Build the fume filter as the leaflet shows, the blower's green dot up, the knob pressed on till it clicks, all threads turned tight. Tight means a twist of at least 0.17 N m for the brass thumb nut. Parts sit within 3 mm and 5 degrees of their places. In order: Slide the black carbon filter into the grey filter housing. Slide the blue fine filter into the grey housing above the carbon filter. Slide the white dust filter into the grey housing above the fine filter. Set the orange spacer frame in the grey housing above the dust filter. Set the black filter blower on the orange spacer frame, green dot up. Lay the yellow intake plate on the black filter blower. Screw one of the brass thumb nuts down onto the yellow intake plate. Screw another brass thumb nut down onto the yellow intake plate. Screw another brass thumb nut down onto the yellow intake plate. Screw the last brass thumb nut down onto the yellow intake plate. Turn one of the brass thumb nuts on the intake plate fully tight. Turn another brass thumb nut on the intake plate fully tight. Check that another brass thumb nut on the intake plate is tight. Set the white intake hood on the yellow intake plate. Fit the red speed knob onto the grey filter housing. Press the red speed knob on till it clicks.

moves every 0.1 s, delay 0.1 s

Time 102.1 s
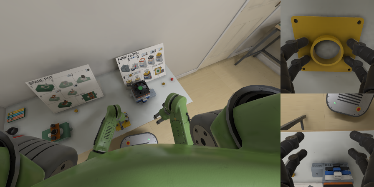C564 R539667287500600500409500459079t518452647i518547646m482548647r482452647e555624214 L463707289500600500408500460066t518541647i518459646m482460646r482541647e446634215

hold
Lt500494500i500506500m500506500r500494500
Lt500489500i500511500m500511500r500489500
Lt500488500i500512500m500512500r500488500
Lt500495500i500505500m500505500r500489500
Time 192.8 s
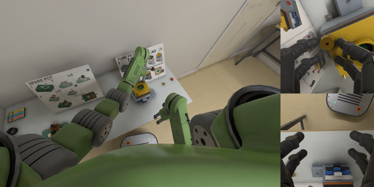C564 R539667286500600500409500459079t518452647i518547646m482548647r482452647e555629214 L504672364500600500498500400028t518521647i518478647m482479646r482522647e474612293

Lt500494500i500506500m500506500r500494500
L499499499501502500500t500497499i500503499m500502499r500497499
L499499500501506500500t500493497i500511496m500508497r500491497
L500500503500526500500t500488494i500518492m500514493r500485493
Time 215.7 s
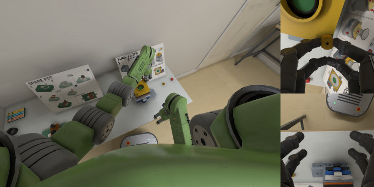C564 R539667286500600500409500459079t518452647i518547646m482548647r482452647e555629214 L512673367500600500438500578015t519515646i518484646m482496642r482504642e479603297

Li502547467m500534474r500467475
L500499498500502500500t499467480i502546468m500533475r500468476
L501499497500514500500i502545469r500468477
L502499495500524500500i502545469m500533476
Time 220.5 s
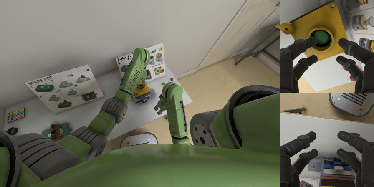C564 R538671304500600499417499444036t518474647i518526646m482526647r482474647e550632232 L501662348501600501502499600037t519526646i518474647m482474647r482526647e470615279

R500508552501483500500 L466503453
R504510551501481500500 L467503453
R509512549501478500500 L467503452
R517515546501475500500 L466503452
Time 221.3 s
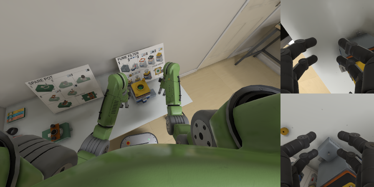C564 R547681345499600499467499406037t518474647i518526646m482526647r482474647e548633270 L474665310501600501502499600037t519526646i518474647m482474647r482526647e452625239

R522513547502475499500e507487542 L467504452
R521513547501476500500 L466504452
R519513546501477500500 L466503453
R515518538501481500500e505489524 L468503455e507497453
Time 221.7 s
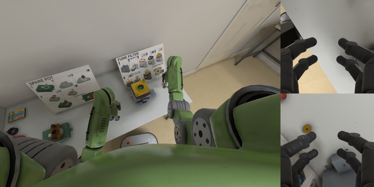C564 R557688365500600499503499400037t518474647i518526646m482526647r482474647e551627288 L460666291501600500502500600037t519526646i518474647m482474647r482526647e448623217

R511522528501486500500e506487530 L472503459
R506522515501492500500e504491519 L478502468
R503516507 L485501478
R500512499 L492502488
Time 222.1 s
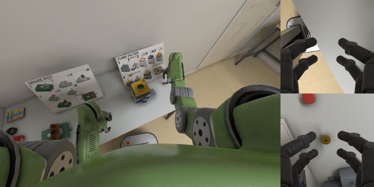C564 R562694377500600499524499403037t518474647i518526646m482526647r482474647e553619302 L448666275501600500502500600037t519526646i518474647m482474647r482526647e452619199

hold
hold
hold
hold
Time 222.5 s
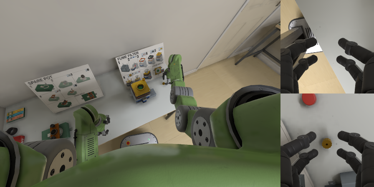C564 R562698377500600500524500403037t518474647i518526646m482526647r482474647e553620302 L446666272500600500502500600037t519526646i518474647m482474647r482526647e454618197

hold
L500500498
hold
hold
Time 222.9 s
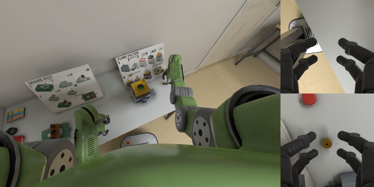C564 R562698377500600500524500403037t518474647i518526646m482526647r482474647e553620302 L446666272500600500502500600037t519526646i518474647m482474647r482526647e454618197

hold
R499502500500496500500
R499505500500491500500
R499507501500488500500
R499509500500487500500
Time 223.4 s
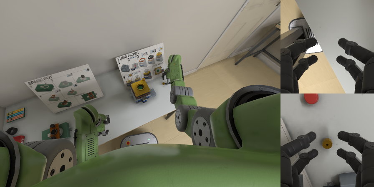C564 R561699378500600500530500405037t518474647i518526646m482526647r482474647e553620303 L446666272500600500502500600037t519526646i518474647m482474647r482526647e454618197

R499510501500488500500
R498512500500491500500
R499514500501495500500
R500515499
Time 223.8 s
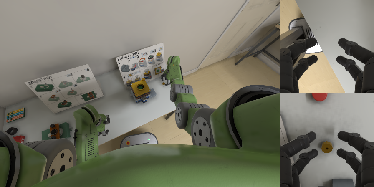C564 R561703378500600499545500411037t518474647i518526646m482526647r482474647e553619305 L446666272500600500502500600037t519526646i518474647m482474647r482526647e454618197

R500509499
L500500499
hold
hold
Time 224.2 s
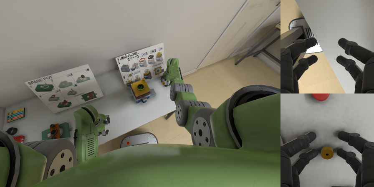C564 R561708378500600500547500411037t518474647i518526646m482526647r482474647e553619306 L446666272500600500502500600037t519526646i518474647m482474647r482526647e454618197

Rt500505500i500495500m500495500r500505500
Ri500490500
Rt500505500i500495500m500495500r500505500
Rt500505500i500495500m500495500r500505500
Rt500505500i500497500m500495500r500505500
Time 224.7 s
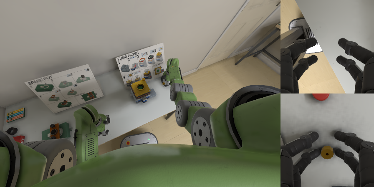C564 R561708378500600500546500411025t518478647i518519646m482522647r482478647e553619306 L446666272500600500502500600037t519526646i518474647m482474647r482526647e454618197

Rt500504499i500494499m500494499r500505499
Rt500506497i500489496m500490496r500510496
Rt500501500i500500501m500498499r500503499
R500496499t500499501i500503501m500498500r500503500
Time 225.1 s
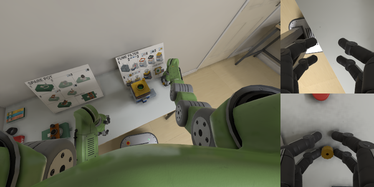C564 R561708378500600500546500411013t518485646i518513645m482518647r482482646e553619306 L446666272500600500502500600037t519526646i518474647m482474647r482526647e454618197

R500489499i500505502
R500481499m500496500
R500474499r500504499
R500474499m500495499
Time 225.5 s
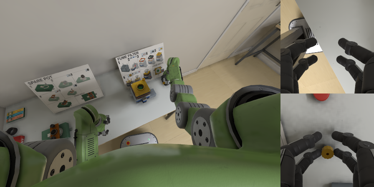C564 R561704378500600500546500411016t518484646i518516646m482519647r482481647e553619304 L446666272500600500502500600037t519526646i518474647m482474647r482526647e454618197

R500480499r500505499
R500488499m500495498
R499494499
Rm500494498r500506498
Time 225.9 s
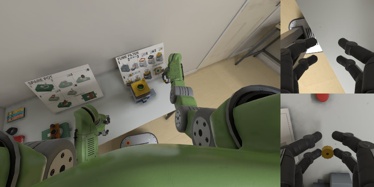C564 R561695378500600501546501411016t518484646i518516647m482518648r482482647e553619302 L446666272500600500502500600037t519526646i518474647m482474647r482526647e454618197

R500499499m500494498
hold
R497496496500497500500r500507498
R491491492500492500500m500493498
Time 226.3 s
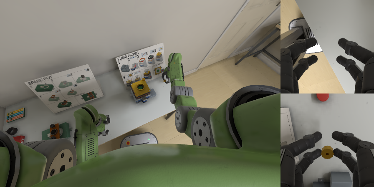C564 R561695378500600500546500411016t518484646i518516647m482518647r482482647e553619302 L446666272500600500502500600037t519526646i518474647m482474647r482526647e454618197

R482485485500485499500m500493497
R473477479500478499500r500508497
R467472473499474500500m500492497
R465470471499471500500
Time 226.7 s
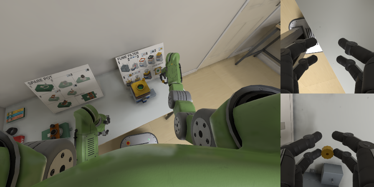C564 R554689373501600501563500423016t518484646i518516647m482518647r482482647e550622295 L446666272500600500502500600037t519526646i518474647m482474647r482526647e453618197

R464470471499470500500r500508497
R464469471499470500500
R464469471499470501500m500491497r500509497
R464470471499469501500
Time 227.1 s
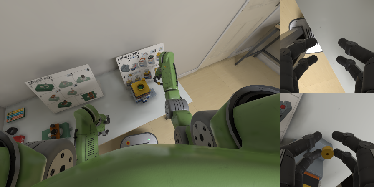C564 R540677361501600501589500455016t518484646i518516647m482518647r482482647e545622284 L446666272500600500502500600037t519526646i518474647m482474647r482526647e454618197

R464470472499470500500
R466471473499472500500m500490497
R471479476499476500500r500510497
R478491481499481500500
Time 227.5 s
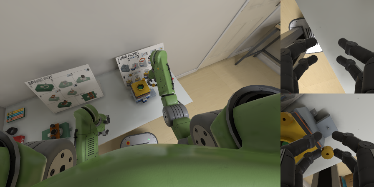C564 R525664350501600501600499496016t518484646i518516647m482518647r482482647e541618276 L446666272500600500502500600037t519526646i518474647m482474647r482526647e454618197

R486503488499487500500
R493512494m500489497
R498513498
R500507500500500501500r500511496
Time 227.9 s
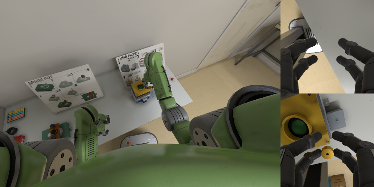C564 R518664345501600500599499516016t518484646i518516647m482518647r482482647e540618273 L446666272500600500502500600037t519526646i518474647m482474647r482526647e454618197

hold
Rm500489496
Rm500488496
R501501499r500512496
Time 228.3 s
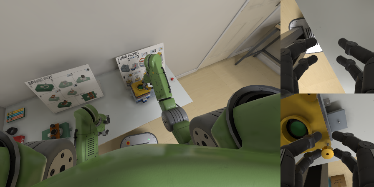C564 R518666345500600500599500516016t518484646i518516647m482518647r482482647e540619272 L446666272500600500502500600037t519526646i518474647m482474647r482526647e454618197

R501505499
R501507500
R500507500m500487496
R500506500m500487495
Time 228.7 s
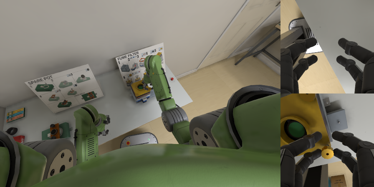C564 R518668345500600500599500516016t518484646i518516647m482518647r482482647e541620272 L446666272500600500502500600037t519526646i518474647m482474647r482526647e454618197

R500507499r500513496
R500505499
R500502499m500487495
hold
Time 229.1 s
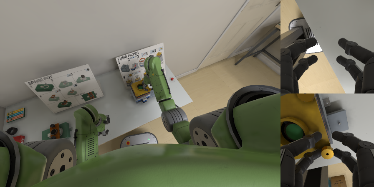C564 R518671345500600500599500516016t518484646i518516647m482518647r482482647e541621272 L446666272500600500502500600037t519526646i518474647m482474647r482526647e454618197

Rr500514495
Rm500486495
R501499499500504500500t500501500i500498500m500494498r500506498
R502499500500511500500t500505499i500493498m500491497r500509497
R504499500500521500500t500509496i500486494m500485494r500515494
